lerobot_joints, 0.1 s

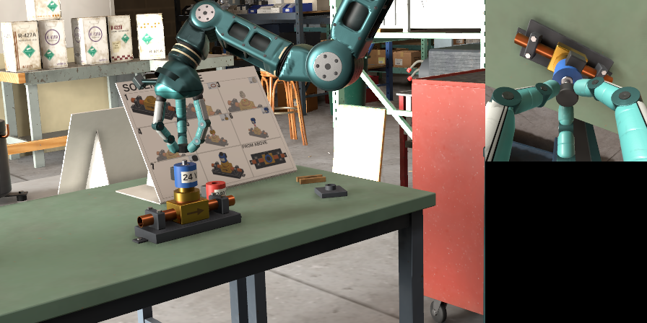R joints -12 22 95 32 -91 132, 509 149 171, 1 1 -100, -39 -92 -1, 21, tips 0 -17 153, 16 10 152, -18 10 152. Torso joints 845. Base. Camera -461 1349 444, 56 -81 -20, -83 -56 -5
{"j1.pos": -11.5, "j2.pos": 21.5, "j3.pos": 95.2, "j4.pos": 32.5, "j5.pos": -90.5, "j6.pos": 132.3, "grip.pos": 14, "thumb_x.pos": 0.0, "thumb_y.pos": -16.8, "thumb_z.pos": 152.6, "index_x.pos": 16.5, "index_y.pos": 9.5, "index_z.pos": 152.2, "middle_x.pos": -17.5, "middle_y.pos": 10.1, "middle_z.pos": 152.3, "t1.pos": 845.0, "forward.pos": 0.0, "left.pos": 0.0, "turn_left.pos": 0.0}

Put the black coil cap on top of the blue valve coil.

{"j1.pos": -11.7, "j2.pos": 21.4, "j3.pos": 94.6, "j4.pos": 32.1, "j5.pos": -90.0, "j6.pos": 132.0, "grip.pos": 4, "thumb_x.pos": 0.0, "thumb_y.pos": -8.6, "thumb_z.pos": 149.2, "index_x.pos": 5.9, "index_y.pos": 3.7, "index_z.pos": 147.3, "middle_x.pos": -5.7, "middle_y.pos": 3.5, "middle_z.pos": 146.9, "t1.pos": 845.0, "forward.pos": -0.1, "left.pos": 0.0, "turn_left.pos": 0.0}
